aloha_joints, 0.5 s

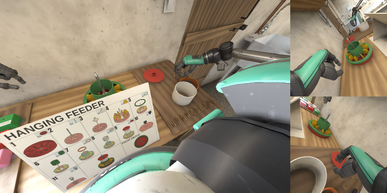R joints 83 111 -98 103 146 -48 -81, 363 -460 145, 22 19 -96, 70 65 29, 21, tips 15 29 124, 23 65 125, 6 64 125, -10 40 66, -21 39 60. L joints 79 54 -69 69 132 -75 -72, 558 230 240, 6 -34 -94, -16 93 -34, 5, tips 15 -33 125, 16 -61 126, 6 -44 75, -10 -40 66, -22 -39 60. Torso joints 320. Base. Head -31 50. Camera 88 -40 518, 50 -33 -80, -52 -85 3
[1.387, 0.936, -1.201, 1.198, 2.302, -1.301, -1.251, 0.05, 0.015, -0.033, 0.125, 0.016, -0.061, 0.126, 0.006, -0.044, 0.075, -0.010, -0.040, 0.066, -0.022, -0.039, 0.060, 1.456, 1.929, -1.711, 1.798, 2.547, -0.835, -1.413, 0.21, 0.015, 0.029, 0.124, 0.023, 0.065, 0.125, 0.006, 0.064, 0.125, -0.010, 0.040, 0.066, -0.021, 0.039, 0.060, 0.320, 0.000, 0.000, 0.000, -0.549, 0.878]

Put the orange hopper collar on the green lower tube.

[1.381, 0.934, -1.203, 1.196, 2.302, -1.298, -1.256, 0.05, 0.015, -0.033, 0.124, 0.015, -0.062, 0.126, 0.006, -0.044, 0.074, -0.010, -0.040, 0.066, -0.021, -0.039, 0.060, 1.592, 2.084, -1.942, 1.680, 2.542, -0.762, -1.452, 0.21, 0.015, 0.028, 0.124, 0.023, 0.065, 0.125, 0.005, 0.064, 0.125, -0.010, 0.041, 0.066, -0.021, 0.039, 0.060, 0.323, 0.000, 0.000, 0.000, -0.548, 0.878]
